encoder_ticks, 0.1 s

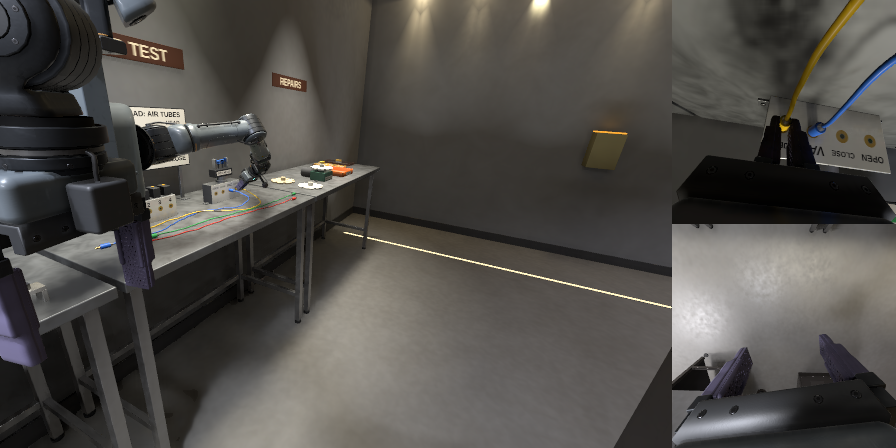R joints 133 -9 119 76 83 46 -148, 532 -408 298, 0 0 -100, 0 100 0, 94. L joints 109 53 113 71 7 44 -79, -24 865 62, -70 15 -70, -21 -98 0, 14. Torso joints 376. Base. Camera 777 -585 470, -17 92 -35, 98 20 7
3565,1948,3397,2908,2997,2572,360,94,3291,2649,3331,2852,2129,2547,1149,14,376,0,0,2048

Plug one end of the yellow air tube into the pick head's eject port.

3564,1944,3394,2916,2997,2570,355,94,3280,2659,3328,2850,2127,2542,1149,0,376,0,0,2048
